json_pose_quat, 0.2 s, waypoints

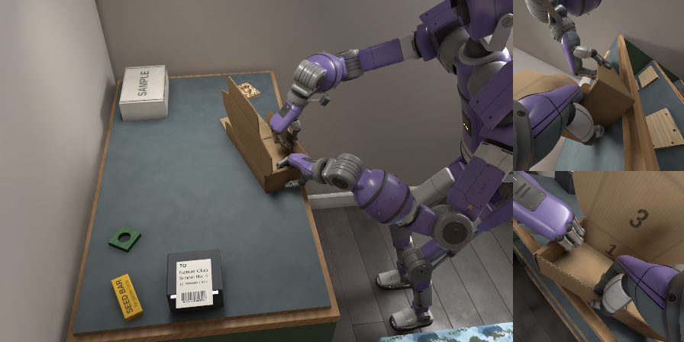R 553 -53 922, -20 -2 -98, 93 31 -20, 0, tips 14 34 124, 20 45 122, 4 46 122, -11 46 120. L 582 86 904, 50 -11 -86, -31 90 -30, 4, tips 13 -38 122, 20 -55 123, 4 -58 124, -13 -61 122. Base. Camera 772 963 1796, -9 -72 -69, -99 12 0
{"right": {"position": [0.553, -0.053, 0.922], "rotation": [0.074, -0.584, -0.805, 0.069], "gripper": 0.000, "thumb": [0.014, 0.034, 0.124], "index": [0.020, 0.045, 0.122], "middle": [0.004, 0.046, 0.122], "ring": [-0.011, 0.046, 0.120]}, "left": {"position": [0.582, 0.086, 0.904], "rotation": [0.242, -0.194, 0.944, -0.108], "gripper": 0.004, "thumb": [0.013, -0.038, 0.122], "index": [0.020, -0.055, 0.123], "middle": [0.004, -0.058, 0.124], "ring": [-0.013, -0.061, 0.122]}, "base": [0.000, 0.000, 0.000]}

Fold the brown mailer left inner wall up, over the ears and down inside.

{"right": {"position": [0.551, -0.054, 0.905], "rotation": [0.077, -0.584, -0.805, 0.076], "thumb": [0.021, 0.074, 0.102], "index": [0.019, 0.027, 0.112], "middle": [0.005, 0.041, 0.119], "ring": [-0.011, 0.044, 0.119]}, "left": {"position": [0.582, 0.087, 0.907], "rotation": [0.249, -0.206, 0.931, -0.168], "gripper": 0.000, "thumb": [0.021, -0.071, 0.104], "index": [0.020, -0.043, 0.117], "middle": [0.004, -0.051, 0.120], "ring": [-0.012, -0.052, 0.118]}}
